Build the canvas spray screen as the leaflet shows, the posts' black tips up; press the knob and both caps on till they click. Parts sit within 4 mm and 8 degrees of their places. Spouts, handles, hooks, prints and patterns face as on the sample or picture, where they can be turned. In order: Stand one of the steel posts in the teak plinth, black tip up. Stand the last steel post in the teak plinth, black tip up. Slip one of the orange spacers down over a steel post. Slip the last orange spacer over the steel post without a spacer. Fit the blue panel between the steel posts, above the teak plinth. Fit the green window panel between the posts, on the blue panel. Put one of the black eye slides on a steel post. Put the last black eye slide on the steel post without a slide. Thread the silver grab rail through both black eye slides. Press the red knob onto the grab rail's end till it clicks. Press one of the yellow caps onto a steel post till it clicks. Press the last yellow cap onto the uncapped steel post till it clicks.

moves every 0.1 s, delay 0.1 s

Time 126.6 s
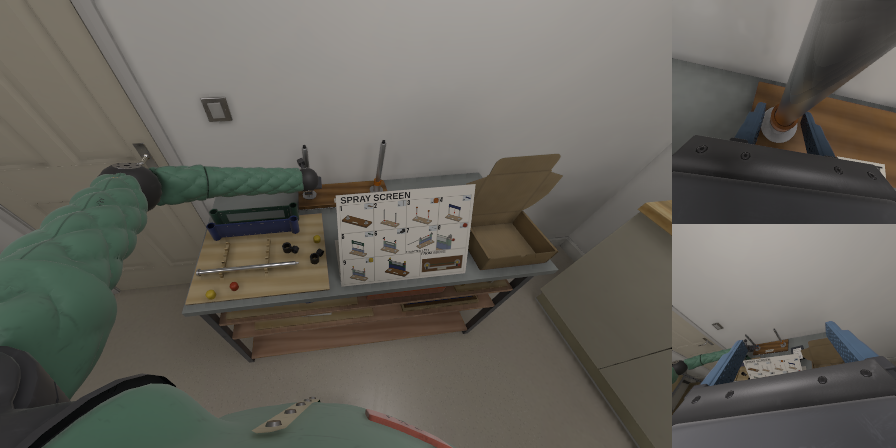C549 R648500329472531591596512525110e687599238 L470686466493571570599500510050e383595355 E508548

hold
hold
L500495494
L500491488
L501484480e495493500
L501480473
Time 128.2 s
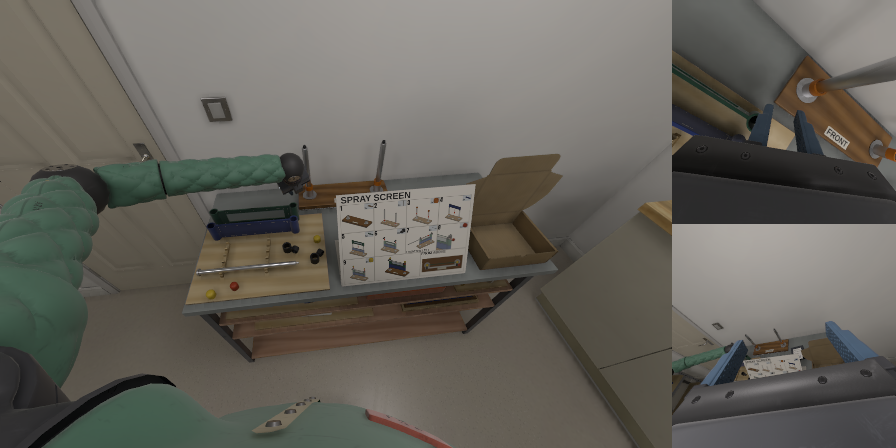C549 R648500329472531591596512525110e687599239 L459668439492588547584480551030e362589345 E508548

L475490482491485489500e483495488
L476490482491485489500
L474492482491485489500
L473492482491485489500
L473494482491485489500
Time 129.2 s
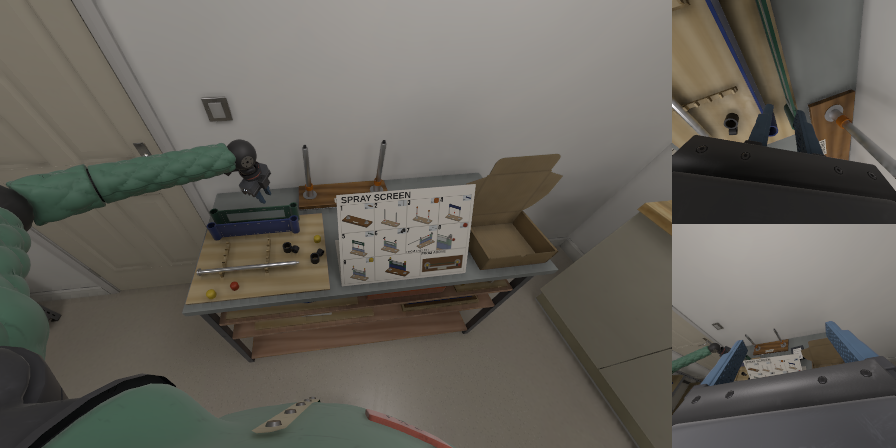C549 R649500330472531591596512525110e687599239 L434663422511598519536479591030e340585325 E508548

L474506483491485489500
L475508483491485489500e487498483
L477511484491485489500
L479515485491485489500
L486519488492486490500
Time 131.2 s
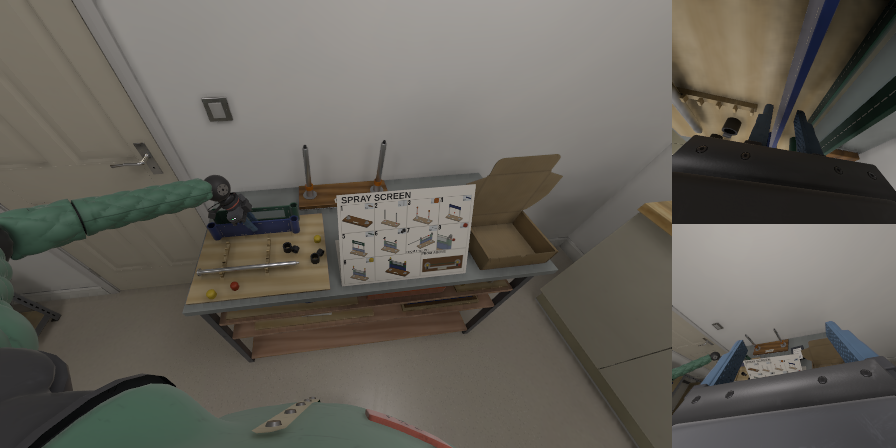C549 R649500330472531591596512525110e687599239 L422691411537593504488500599030e333593312 E508548

hold
L499498499500500500470
hold
hold
hold
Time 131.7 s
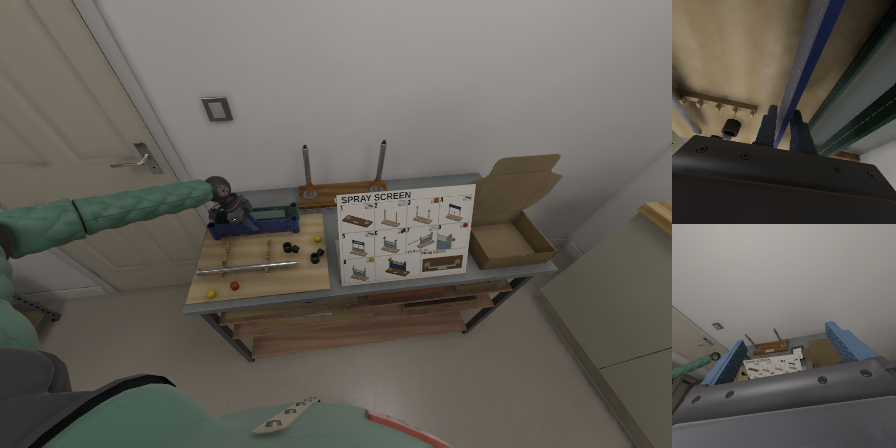C549 R649500330472531591596512525110e687599239 L422691411537593504488500599009e333593313 E508548

hold
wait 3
L500492499
L500484499
L500471500
L502461501
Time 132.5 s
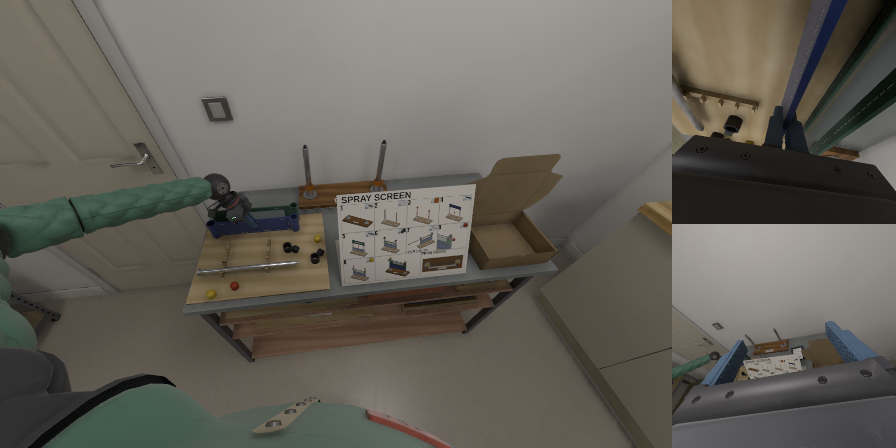C549 R649500330472531591596512525110e687599239 L422687411537593504489500599005e332592313 E508548

L510452505
L520449510
L529450515e514493523
L533454517e518493528
L536455520
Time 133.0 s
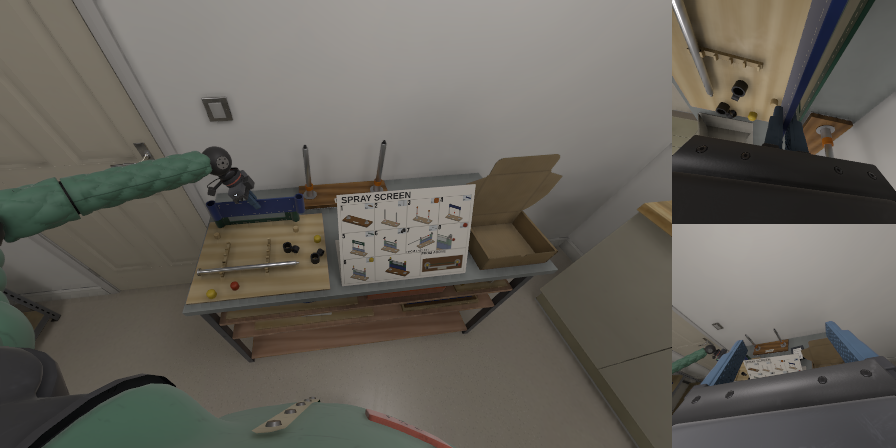C549 R649500330472531591596512525110e688599239 L431664416537593504488500599005e333586316 E508548

L536457521
L536458522
L537458523
L537459524501501500500
L536460524e534492536
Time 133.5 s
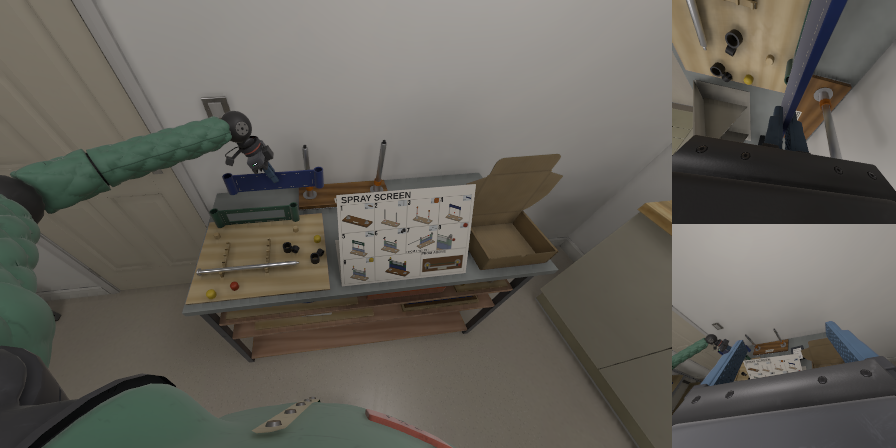C549 R649500330472531591596512525110e687599239 L450643427537593504489501599005e343583329 E508548

L535459524e535490535
L536459525e536489534
L538461525
L538465526
L540469528
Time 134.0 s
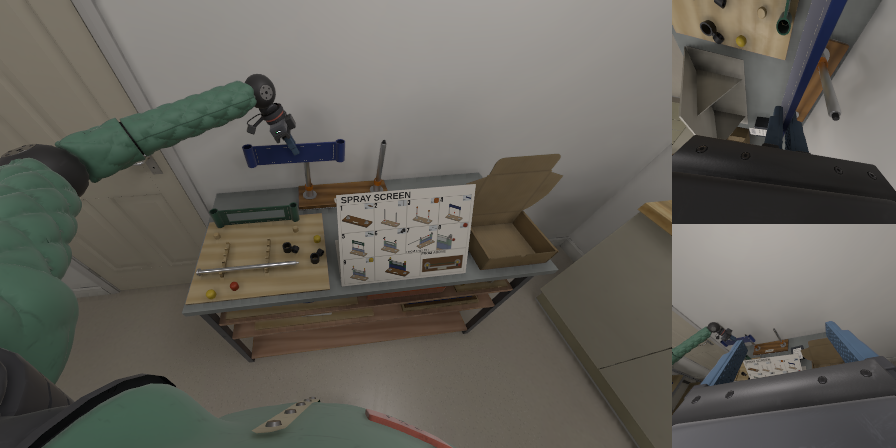C549 R649500329472531591596512525110e687599238 L469623440537593504489500599005e359578345 E508548

L543473530
L544479530e556492534
L546483531e559491532
L546489531e562493530
L546494531e565497527
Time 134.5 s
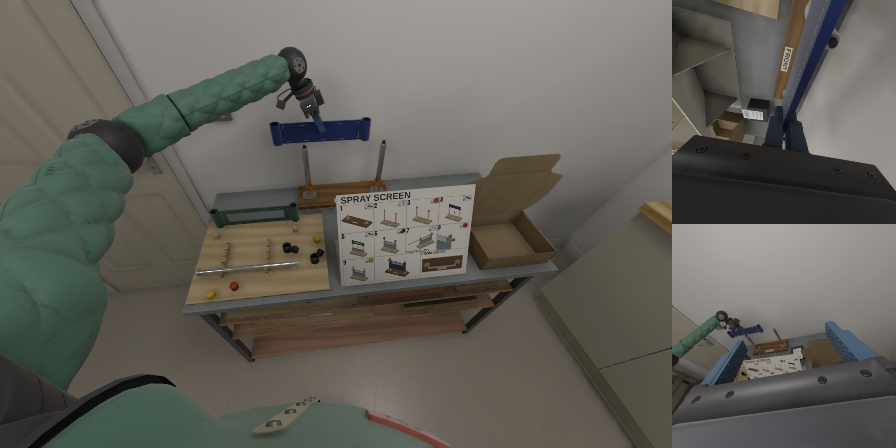C549 R648500329472531591596512525110e687599238 L494612458537593504489500599005e387572363 E508548

L544504530e566500524
L538513526
L524519516
L508519506
L498511500
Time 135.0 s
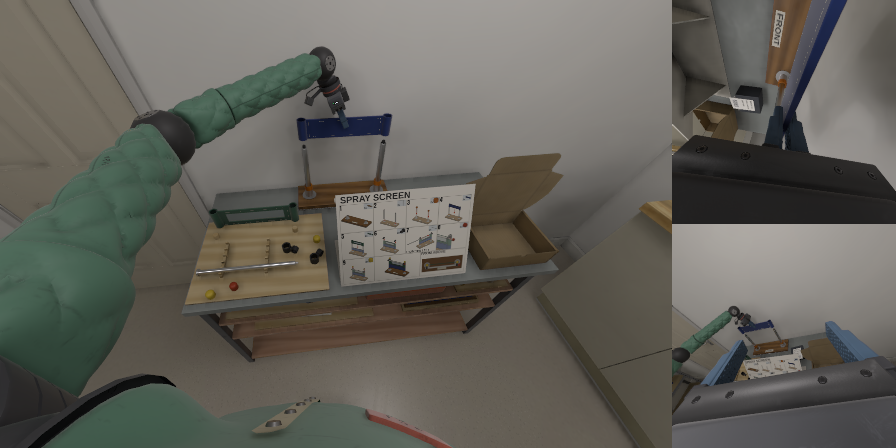C549 R648500329472531591596512525110e686598238 L510619469537593504489500599005e406574369 E508548

L497503498
hold
L499499499
L500500500
L500503499
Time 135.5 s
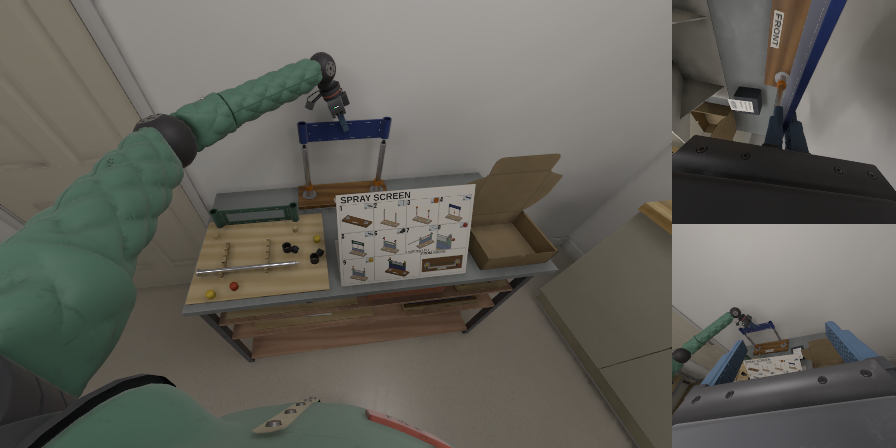C549 R648500329472531591596512525110e687599238 L511620469537593504489500599005e408575369 E508548

L499507498
L498510498
L497512498
L498512498
L499511499
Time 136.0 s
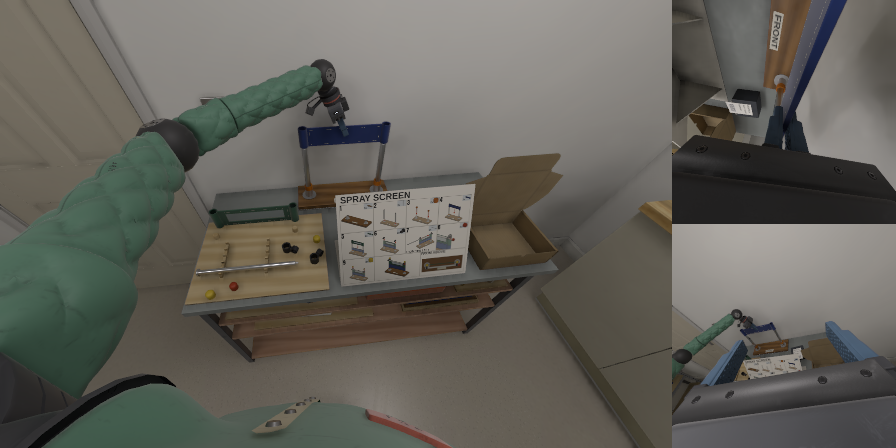C549 R648500329472531591596512525110e687598238 L510626469537593504489500599005e407578369 E508548

L500506499
hold
L499498498500501500500
hold
hold
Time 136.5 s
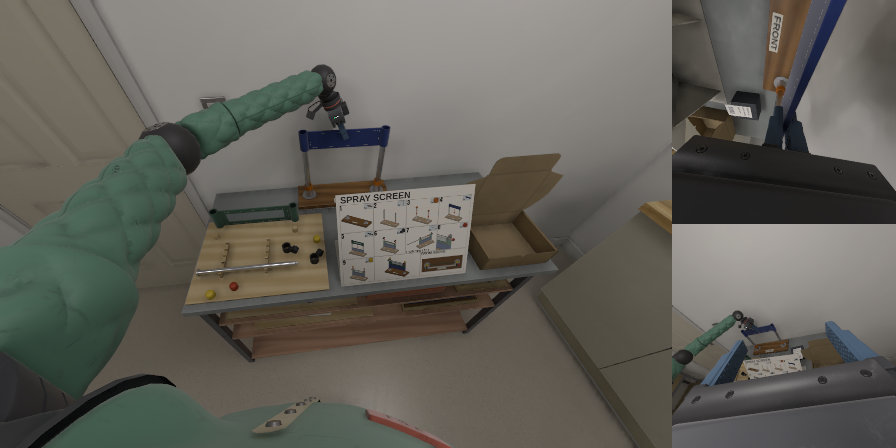C549 R648500329472531591596512525110e686599238 L511628469537593504490500599005e408579368 E508548

hold
hold
L499505499
L499514499
L499526499e515512501
L498533499e515516500
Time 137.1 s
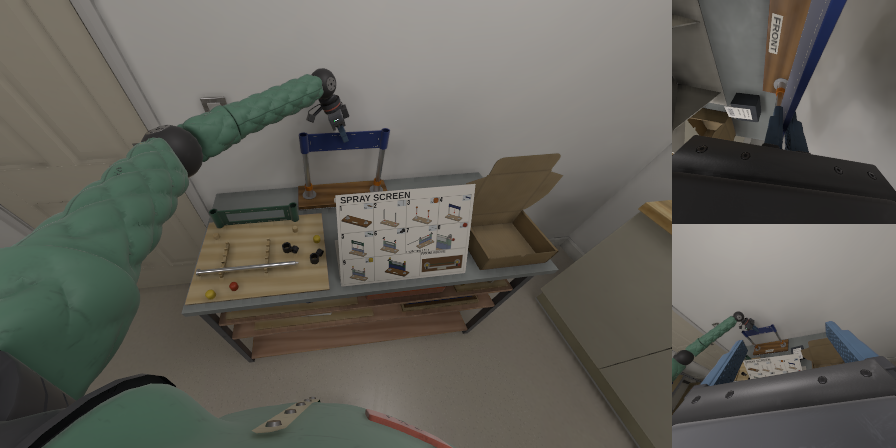C549 R648500329472531591596512525110e686599238 L511634469537593504490500600005e408582368 E508548

L498537499e516517500
L498538499
L498537498
L498538498
L499538498
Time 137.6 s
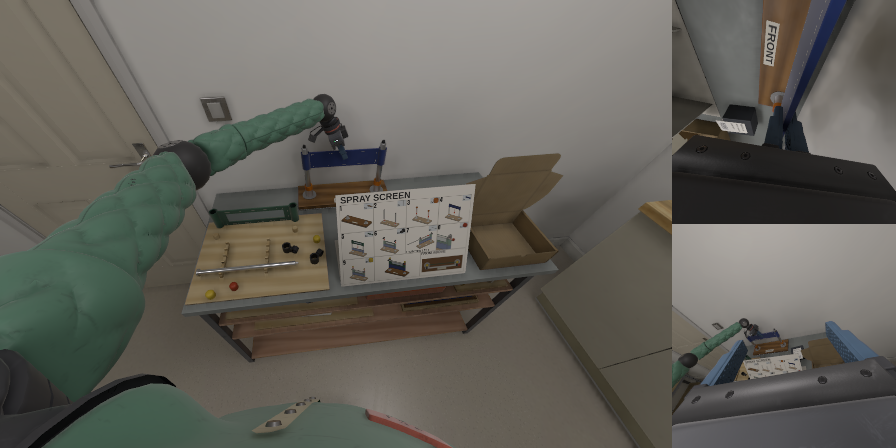C549 R648500329472531591596512525110e686598238 L510652469537593504490500600005e410589367 E508548

L499537499
L499533499e522515500
L499528499
L498520499
L498513498500499500526
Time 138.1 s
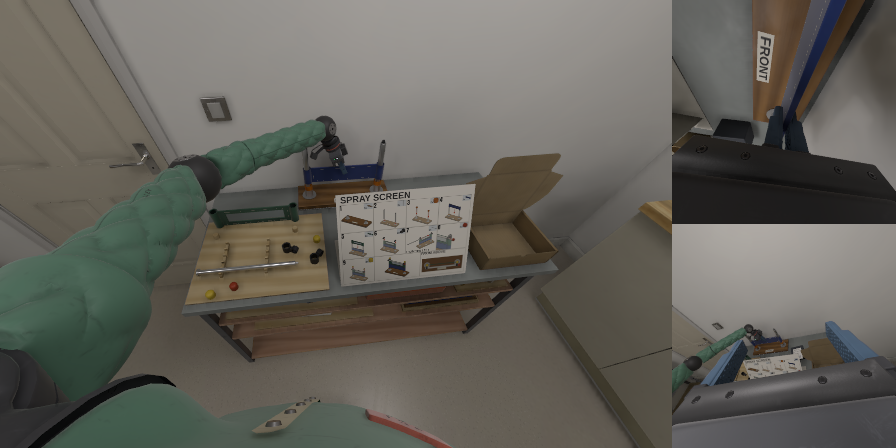C549 R648500329472531591596512525110e686598238 L511670469537593504490500600005e414597365 E508548

L498505499
L499501499500500500500
hold
hold
hold
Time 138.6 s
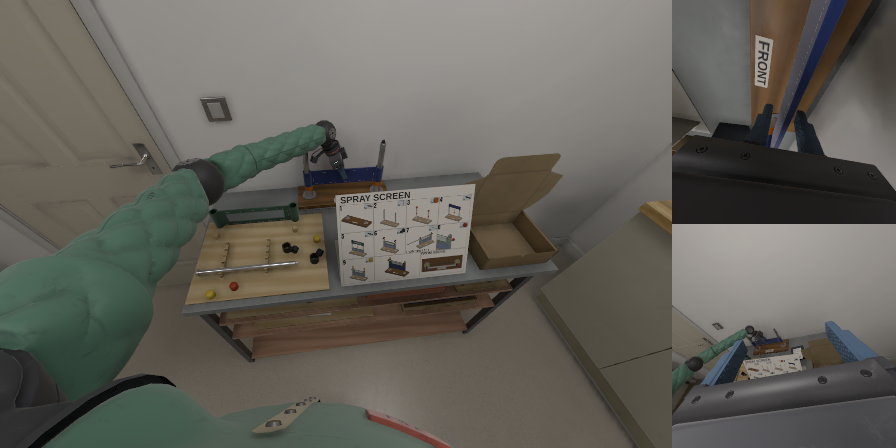C549 R648500329472531591596512525110e686598238 L510673469537593504490500599031e416599365 E508548

hold
hold
hold
L499497498
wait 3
L498492499
L498485499
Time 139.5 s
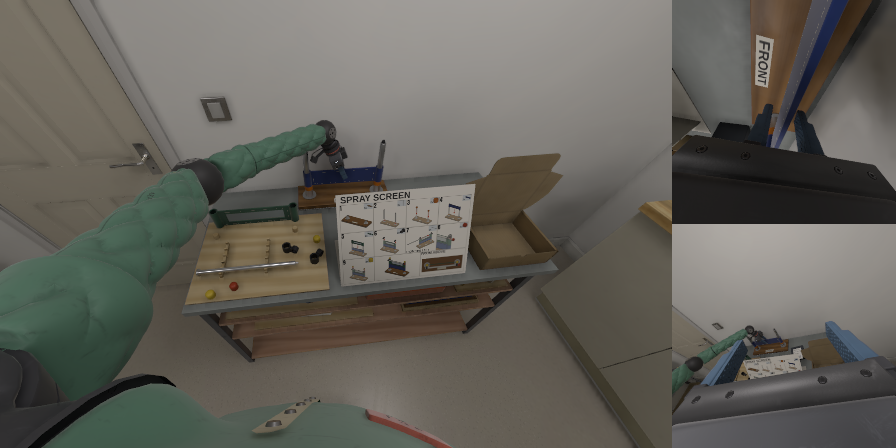C549 R648500329472531591596512525110e686598238 L510672469537593504490500599031e415599365 E508548

L499473499
L497466497
L489457491e488482503
L478457484500500500497e474482499
L467460475e460485493
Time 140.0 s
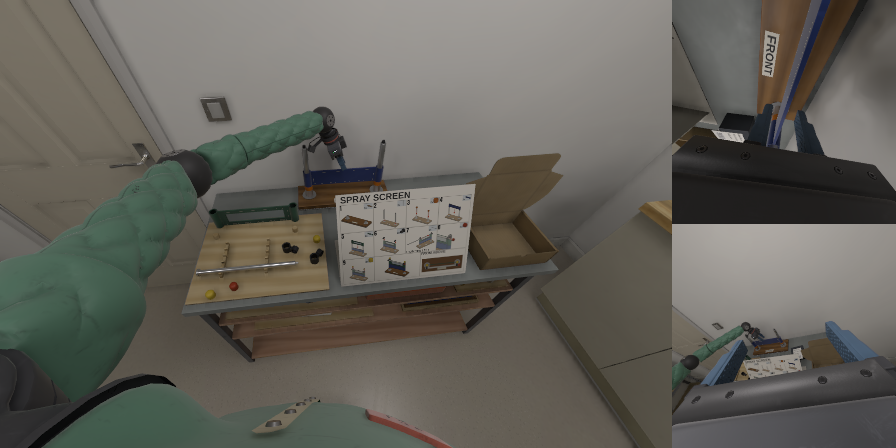C549 R648500329472531591596512525110e686598238 L508657466536593504490500599031e410594365 E508548

L460470469e455492487
L455478466e452494483
L452483466
L450492469
L446497472
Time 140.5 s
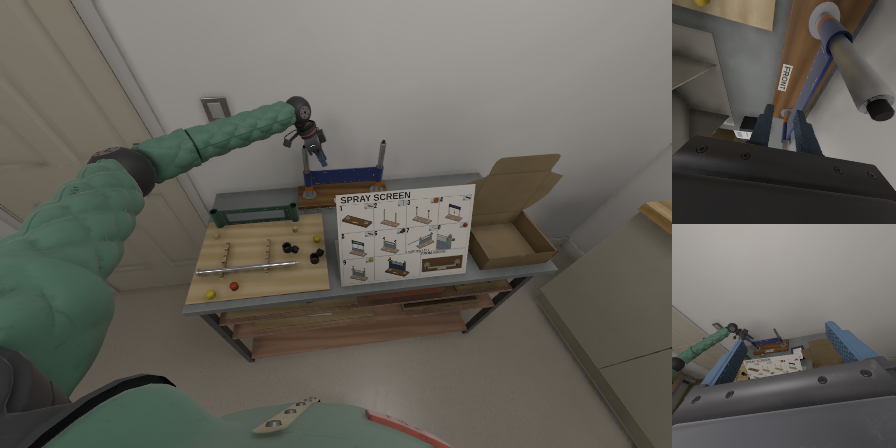C549 R648500329472531591596512525110e687599238 L488645452537593505489499599028e383587358 E508548

L444502474
L443503477e461499474
L444506479e465498475
L443507479e466498474
L444509480e468499473
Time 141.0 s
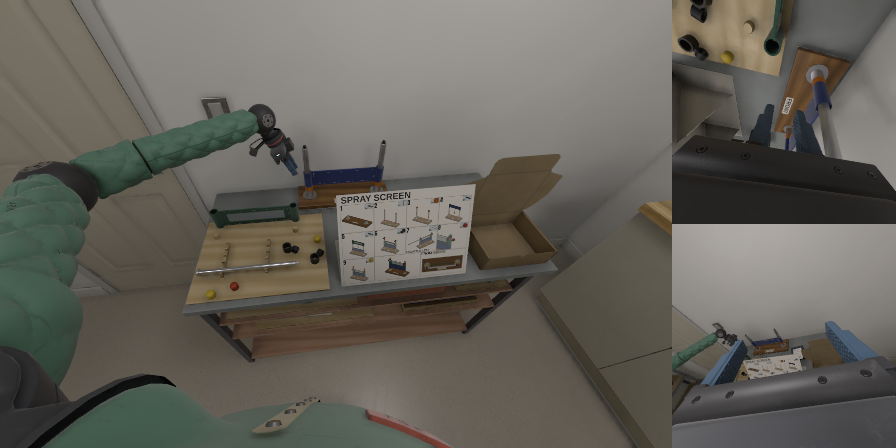C549 R649500329472531591596512525110e687599238 L460647440537593504490500599028e359586343 E508548

L445510482
L444516482
L446519482
L449524483
L451529485500499500500
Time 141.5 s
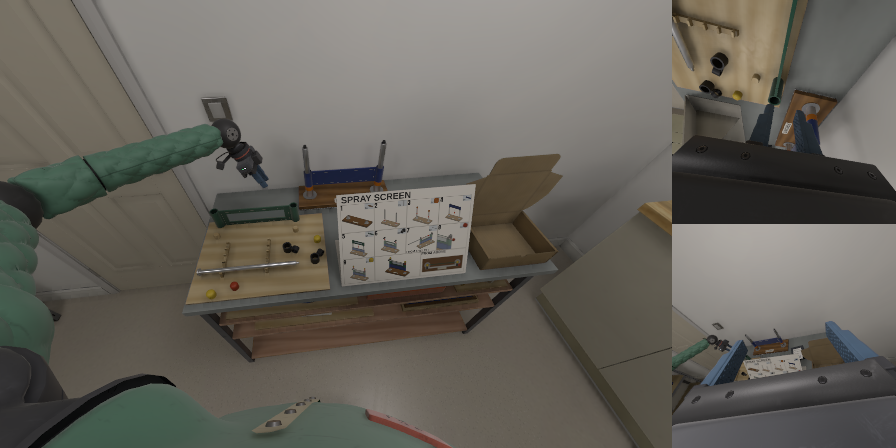C549 R649500330472531591596512525110e687599239 L433654432537593504490500599028e342585328 E508548

L459536487e489506484
L468540490e495508490
L483534494
L494525497500500500500
L501511499
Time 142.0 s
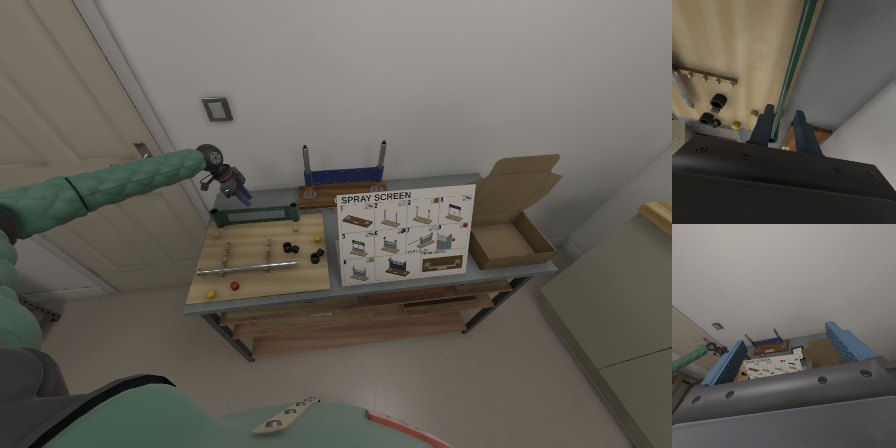C549 R649500330472531591596512525110e688599239 L417672427537593504489500599028e335588318 E508548

hold
hold
hold
hold
hold
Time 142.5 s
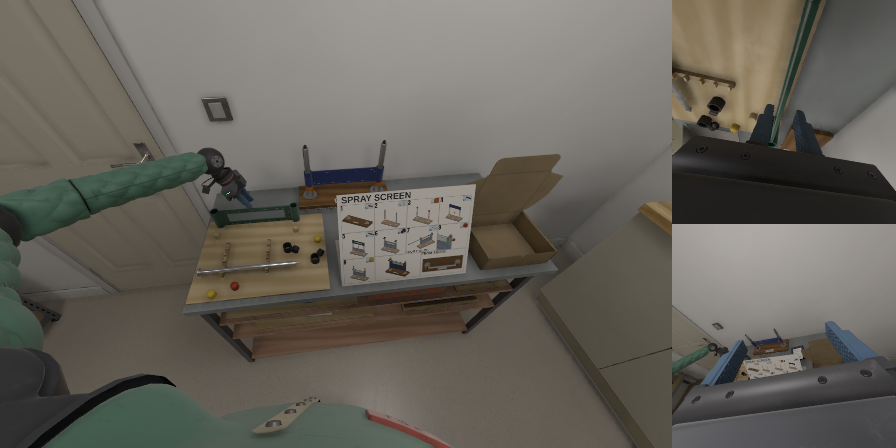C549 R649500330472531591596512525110e687599239 L417674427537593504489500599028e336590318 E508548

L500500500
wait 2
L500498499
hold
L500500499
L501506499
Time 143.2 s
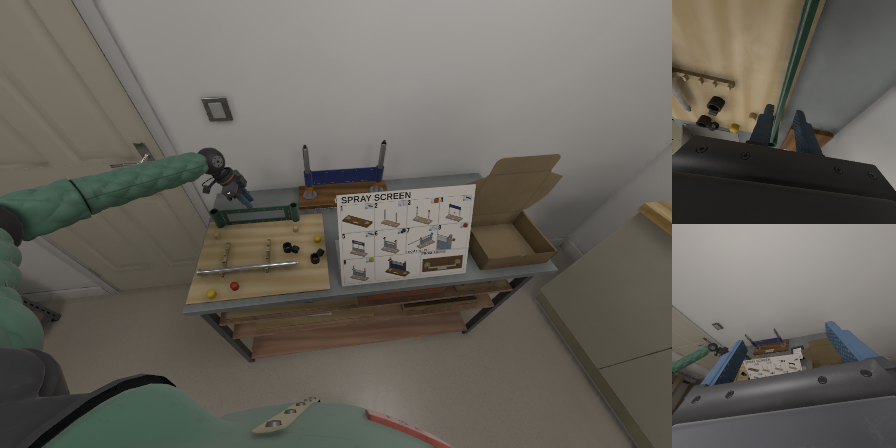C549 R649500330472531591596512525110e687599239 L418675427537593504489500599028e336590319 E508548

L503514499
L505522500
L506527500
L505524499
L502518499
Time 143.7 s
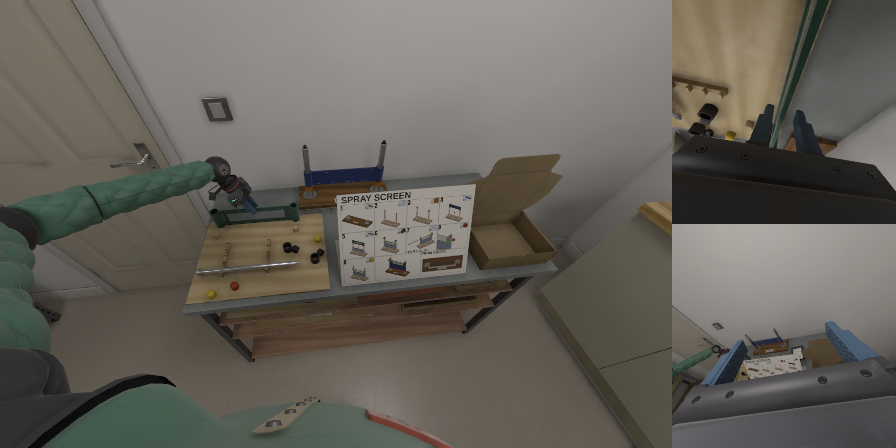C549 R649500330472531591596512525110e687599239 L420685427537593504489500599028e338594320 E508548

L501509499
hold
hold
L500498499500500500471
hold
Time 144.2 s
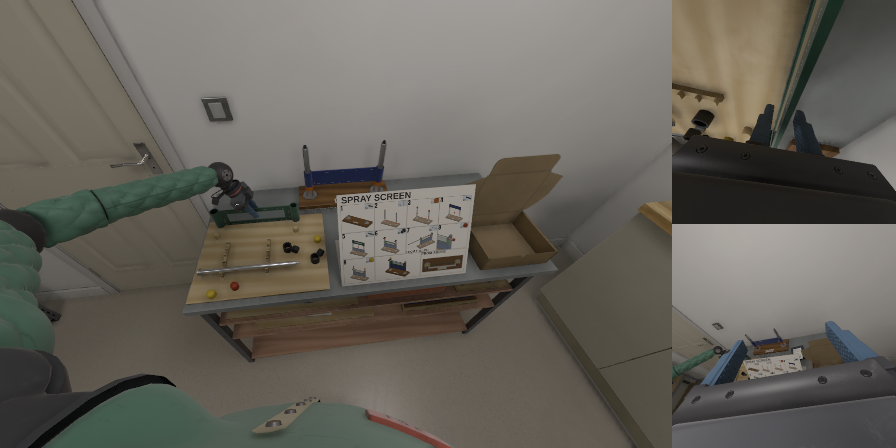C549 R649500330472531591596512525110e687599239 L420688427537593504489500599028e340596321 E508548

hold
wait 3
L499499499
hold
hold
L499493499e503497505
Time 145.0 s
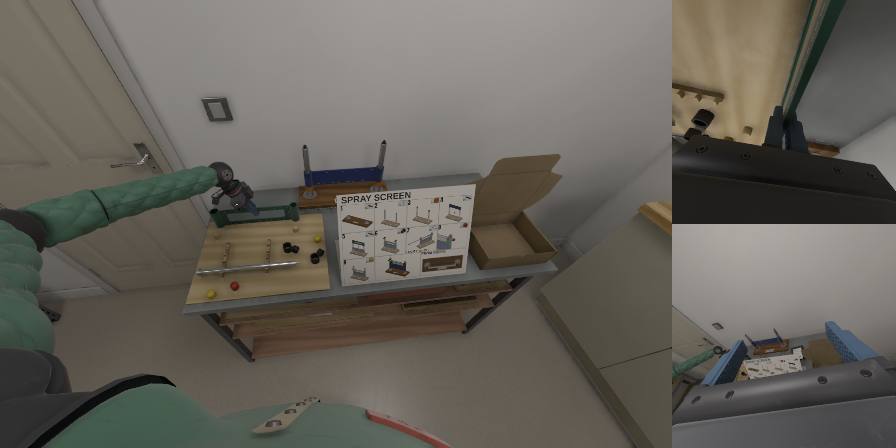C549 R649500330472531591596512525110e687599239 L420688427537593504489500599006e340596321 E508548

L499486499
L501473500
L504463501
L513455505
L522453509
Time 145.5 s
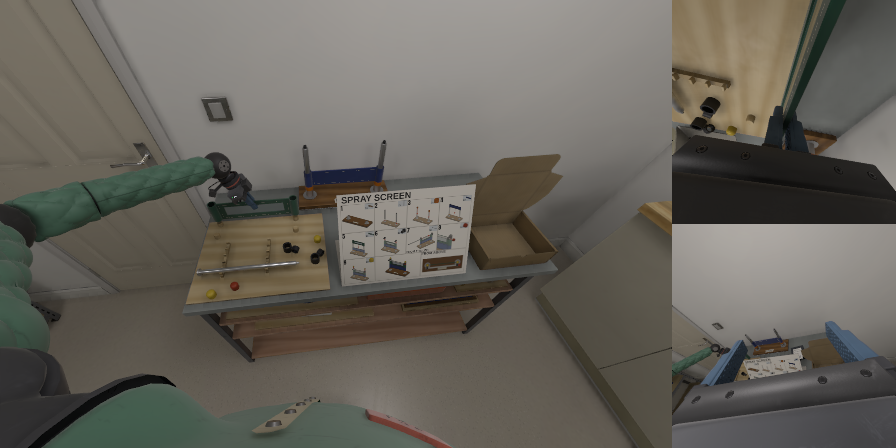C549 R649500330472531591596512525110e687599239 L422677428537593504489500599006e338592320 E508548

L531453513e516491523
L534455515e519491526
L538456516e523491529
L537459516
L539459517
